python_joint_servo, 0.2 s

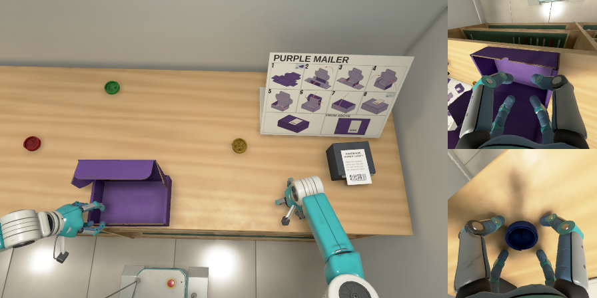R joints 43 65 -67 69 80 -58 0, 473 -518 835, 8 -5 -100, 97 24 7, 77, tips 0 -45 123, 45 0 123, 0 45 123, -45 0 123. L joints 36 32 -48 119 45 -82 26, 391 70 952, 25 -39 -89, -65 61 -45, 43, tips 0 28 123, 29 0 124, 0 -28 123, -28 0 123. Torso joints 552. Base. Camera 279 -289 1845, 34 0 -94, 2 -100 1
right.servo_j([0.757, 1.131, -1.168, 1.198, 1.393, -1.017, -0.001])
right.gripper.move(0.077)
right.move_thumb(0.000, -0.045, 0.123)
right.move_index(0.045, 0.000, 0.123)
right.move_middle(0.000, 0.045, 0.123)
right.move_ring(-0.045, 0.000, 0.123)
left.servo_j([0.624, 0.563, -0.843, 2.076, 0.785, -1.438, 0.449])
left.gripper.move(0.043)
left.move_thumb(0.000, 0.028, 0.123)
left.move_index(0.029, 0.000, 0.124)
left.move_middle(0.000, -0.028, 0.123)
left.move_ring(-0.028, 0.000, 0.123)
torso.move(0.552)
base.move(0.000, 0.000, 0.000)

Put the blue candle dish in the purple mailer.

right.servo_j([0.754, 1.128, -1.168, 1.195, 1.391, -1.013, -0.002])
right.gripper.move(0.078)
right.move_thumb(0.000, -0.046, 0.123)
right.move_middle(0.000, 0.046, 0.123)
left.servo_j([0.625, 0.563, -0.844, 2.074, 0.785, -1.437, 0.448])
left.move_thumb(0.000, 0.029, 0.124)
